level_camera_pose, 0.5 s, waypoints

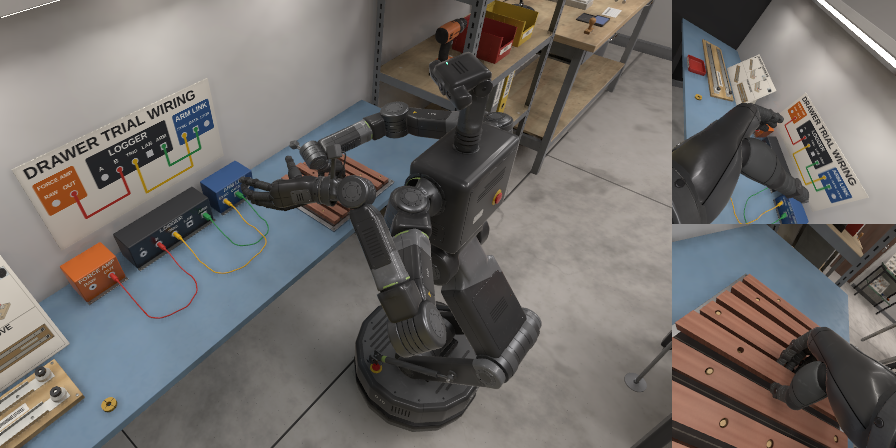R -31 1136 1339, -6 100 6, 64 0 77, 23, tips 15 26 124, 21 64 126, 4 63 125, -13 63 122, -28 60 109. L -155 686 842, -57 14 81, 81 -9 58, 96, tips 15 12 123, 21 -106 124, 4 -106 125, -13 -107 122, -28 -104 102. Base. Camera 1994, 0 71 70, 100 0 0
R492784585494600506564500577023t500500500i500500500m500500500r500500500l500500500 L461672460443514581581491558096t500500500i500500500m500500500r500500500l500500500 B500500500

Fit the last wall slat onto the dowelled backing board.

R492783585494600505564500577034t500494500i500508500m500509500r500508500l500510500
